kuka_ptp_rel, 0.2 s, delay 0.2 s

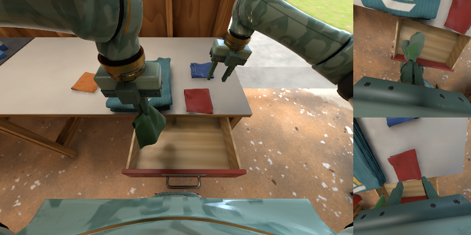R joints 93 34 -73 90 128 -118 -85, 550 -153 973, 1 15 -99, -1 -99 -15, 49. L joints 120 31 -91 126 142 -105 -52, 356 85 1029, 0 -1 -100, 0 -100 1, 3. Torso joints 268. Base. Head 0 57. Camera 166 0 1289, 54 0 -84, 0 -100 0

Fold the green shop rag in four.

R: PTP_REL {A1 0.04, A2 0.05, A3 -0.02, A4 0.19, A5 0.03, A6 0.00, A7 0.14}
L: PTP_REL {A1 1.33, A2 0.87, A3 0.14, A4 -0.47, A5 0.79, A6 -0.68, A7 0.11}
L: GRIP(4.7)
